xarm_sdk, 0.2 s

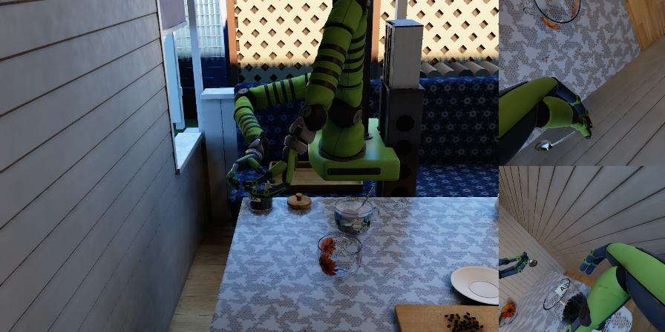R 366 391 60, -42 85 -31, 88 46 9, 110, tips 15 -22 143, 23 103 144, 6 104 144. L 348 702 191, 94 15 -32, 35 -31 88, 0, tips 15 -36 146, 23 -47 144, 6 -50 144. Camera 201 1884 724, 11 -92 -37, -99 -10 -5
right.set_servo_cartesian([365.6, 390.5, 60.0, 163.3, -71.3, 133.7])
right.set_gripper_position(793)
right.move_thumb(15.0, -21.8, 143.0)
right.move_index(23.2, 103.3, 143.9)
right.move_middle(6.3, 103.5, 143.7)
left.set_servo_cartesian([347.9, 702.1, 191.5, 109.9, -19.8, 92.0])
left.set_gripper_position(0)
left.move_thumb(15.2, -35.9, 146.1)
left.move_index(23.4, -47.5, 144.0)
left.move_middle(6.4, -50.1, 144.0)

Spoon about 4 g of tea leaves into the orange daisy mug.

right.set_servo_cartesian([363.8, 394.4, 59.0, 163.3, -71.3, 133.7])
right.set_gripper_position(740)
right.move_thumb(15.0, -16.8, 143.0)
right.move_index(23.2, 98.3, 143.9)
right.move_middle(6.3, 98.5, 143.7)
left.set_servo_cartesian([347.9, 702.0, 191.4, 109.8, -19.8, 92.0])
left.move_thumb(19.5, -54.1, 144.0)
left.move_index(20.4, -36.4, 138.8)
left.move_middle(5.9, -42.4, 140.1)
